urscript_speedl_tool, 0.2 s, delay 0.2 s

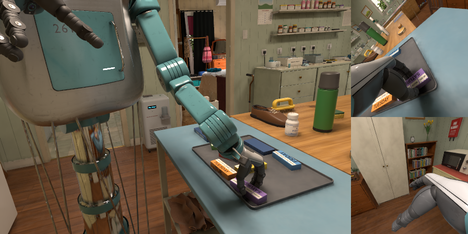R -140 -15 292, 65 71 -26, -38 0 -93, 96, tips 15 -12 123, 21 106 124, 4 106 125. L 179 389 532, -2 100 -1, -85 -2 -53, 31, tips 15 -25 124, 21 -71 125, 4 -72 124. Base. Camera 416, -2 30 95, 100 7 0

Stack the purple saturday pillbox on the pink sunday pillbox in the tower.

speedl(in_tool([0.000, 0.000, 0.000, 0.00, 0.00, 0.00]), a=5) # right
rq_move(0) # right
set_thumb([0.000, 0.000, 0.000]) # right
set_index([0.000, 0.000, 0.000]) # right
set_middle([0.000, 0.000, 0.000]) # right
speedl(in_tool([-0.035, -0.101, -0.143, 0.00, 0.00, 0.00]), a=5) # left
rq_move(211) # left
set_thumb([0.000, 0.000, 0.000]) # left
set_index([0.000, 0.000, 0.000]) # left
set_middle([0.000, 0.000, 0.000]) # left
set_base([0.000, 0.000, 0.00])
